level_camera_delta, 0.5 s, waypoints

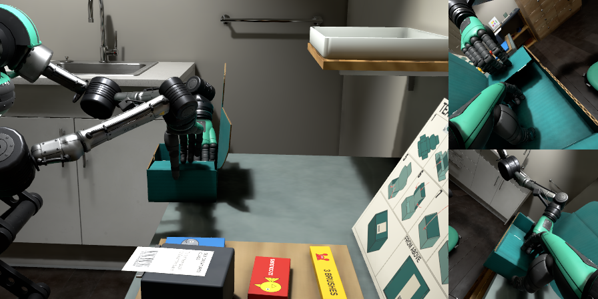R -101 362 1199, -1 98 17, 1 -17 98, 56, tips 15 11 125, 21 83 125, 4 83 125, -12 83 122, -27 85 109. L -72 428 1332, 1 100 0, 0 0 100, 60, tips 14 -9 124, 21 -87 125, 4 -83 125, -13 -84 121, -27 -83 111. Base. Camera 1245, 0 26 97, 100 -1 0

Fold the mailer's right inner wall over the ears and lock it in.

R512539496485498500501t500499500i500500500m500500500r500500500 L499517503502500502484t499497500i500507500m501498501r500499500l499497499
